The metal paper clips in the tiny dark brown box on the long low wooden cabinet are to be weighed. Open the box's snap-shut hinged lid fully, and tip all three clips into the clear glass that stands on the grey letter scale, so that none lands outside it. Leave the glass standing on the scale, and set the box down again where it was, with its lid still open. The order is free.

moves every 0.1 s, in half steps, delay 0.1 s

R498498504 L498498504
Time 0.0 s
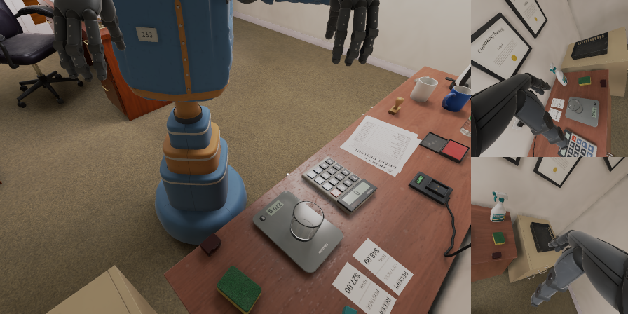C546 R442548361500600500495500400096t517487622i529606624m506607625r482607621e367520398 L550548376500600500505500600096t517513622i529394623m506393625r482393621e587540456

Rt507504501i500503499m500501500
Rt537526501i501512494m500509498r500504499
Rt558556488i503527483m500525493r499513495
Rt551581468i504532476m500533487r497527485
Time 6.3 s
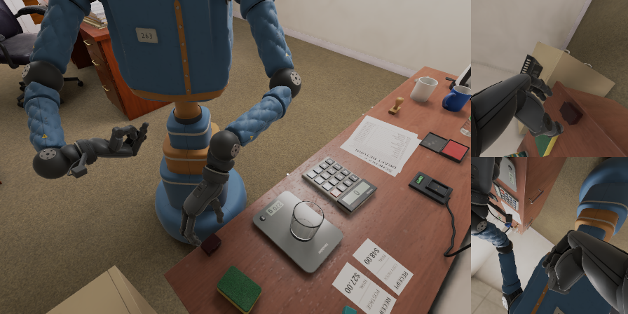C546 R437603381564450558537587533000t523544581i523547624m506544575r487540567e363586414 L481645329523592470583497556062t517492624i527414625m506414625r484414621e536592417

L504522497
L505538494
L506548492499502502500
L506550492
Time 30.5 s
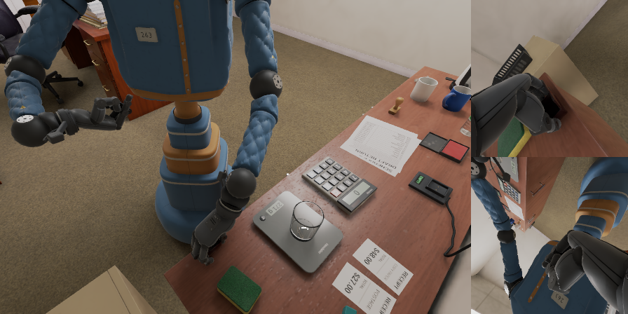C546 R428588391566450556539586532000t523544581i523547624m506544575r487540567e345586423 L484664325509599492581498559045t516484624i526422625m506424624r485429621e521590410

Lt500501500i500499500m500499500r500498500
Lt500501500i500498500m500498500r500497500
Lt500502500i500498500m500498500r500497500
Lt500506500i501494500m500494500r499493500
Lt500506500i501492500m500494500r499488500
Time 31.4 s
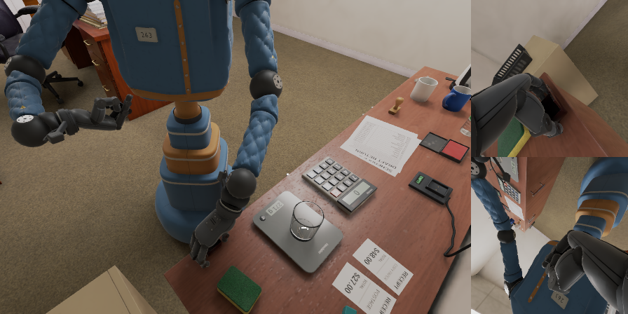C546 R428588391566450556539586532000t523544581i523547624m506544575r487540567e345586423 L484664325509599492581498559063t517492624i527411625m506415624r484415621e521590410

L498482504i500499499
L501468503i500504500
L499456502t500502500i500503500m500497500r500497500
L499444502
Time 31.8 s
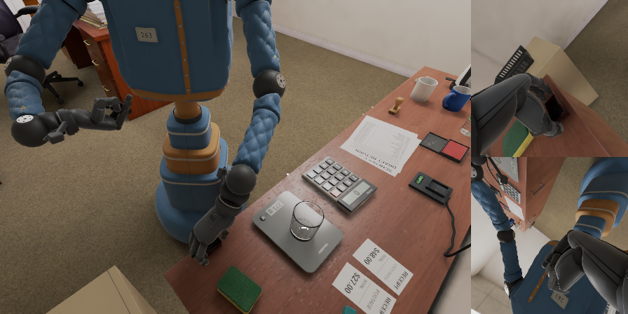C546 R428588391566450556539586532000t523544581i523547624m506544575r487540567e345586423 L484660325509599492581497558062t517492624i527411625m506415624r484415621e524590411

L497436501t500503500i500499500m500496500r500496500
L500428500t500504500i500497500m500496500r500496500
L499424502t500503500i500498500r500498500
L499426502t500506500i500495500m500495500r500495500
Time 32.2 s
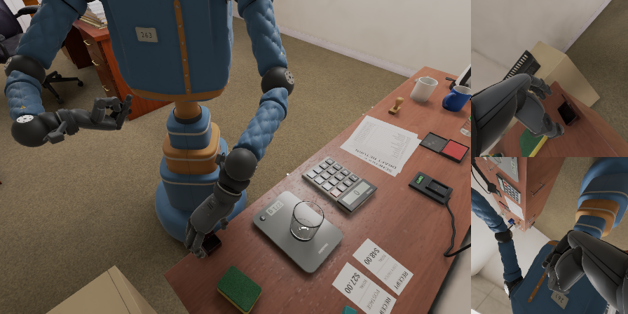C546 R428588391566450556539586532000t523544581i523547624m506544575r487540567e345586423 L484646325509599492581498559069t517496624i527410625m506410624r484410621e530588411

L497432501
L499448502t500503500
L499466502
L499482502
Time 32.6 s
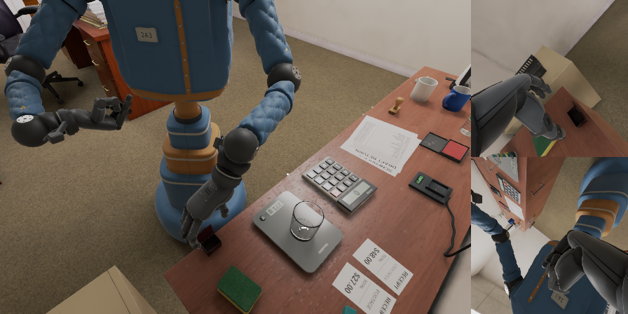C546 R428588391566450556539586532000t523544581i523547624m506544575r487540567e345586423 L483633325509599492581498559078t517501624i528406625m506406624r483406621e534585410

hold
L501498503
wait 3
L501498503
L502498501
L502498501
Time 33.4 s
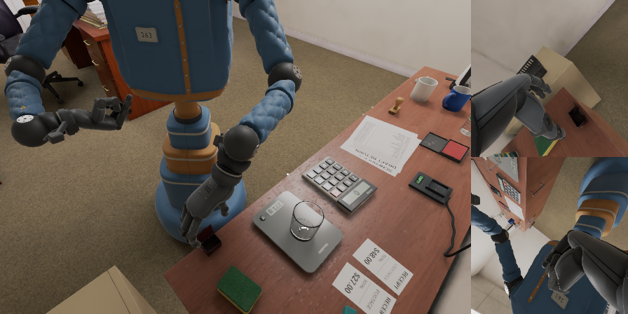C546 R428588391566450556539586532000t523544581i523547624m506544575r487540567e345586423 L483632325509599492581498559078t517500624i528406625m506406624r483406621e534585410

hold
hold
hold
hold
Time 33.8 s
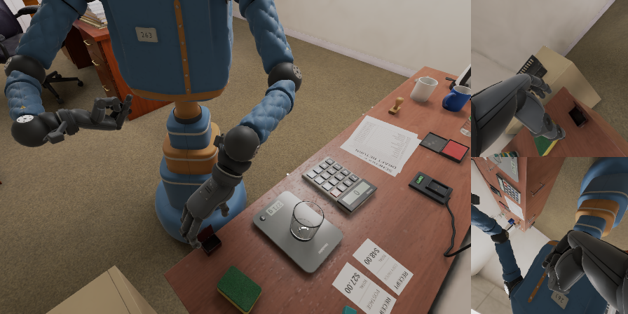C546 R428588391566450556539586532000t523544581i523547624m506544575r487540567e345586423 L484632325509599492581498559078t517500624i528406625m506406624r483406621e534585409

hold
hold
hold
hold
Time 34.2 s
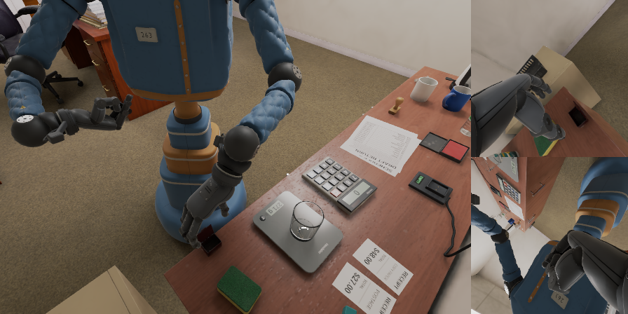C546 R428588391566450556539586532000t523544581i523547624m506544575r487540567e345586423 L484632325509599492581498559078t517500624i528406625m506406624r483406621e534585410

done
